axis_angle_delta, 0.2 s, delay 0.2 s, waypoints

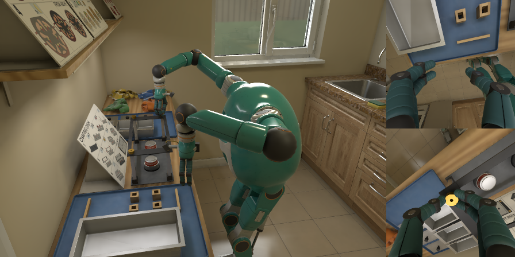R 419 -298 185, -1 1 -100, 51 86 0, 14, tips 0 -16 145, 12 14 146, -12 16 146. L 359 342 200, 1 1 -100, -25 -97 -1, 57, tips 0 38 145, 12 -37 147, -12 -37 147. Base. Camera 456 1148 775, -13 -89 -43, -99 15 -1

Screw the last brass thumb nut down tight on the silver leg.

right position: 0.2 0.1 0.0; rotation: 0.00 -0.03 1.00 7.7; gripper: 1.9; thumb: 0.0 -0.4 0.0; index: 0.0 0.3 0.0; middle: 0.0 0.3 0.0
left position: 0.1 0.0 0.0; gripper: 5.8; thumb: 0.0 0.0 0.0; index: 0.0 -0.1 0.0; middle: 0.0 -0.1 0.0
base: 0.0 0.0 0.0
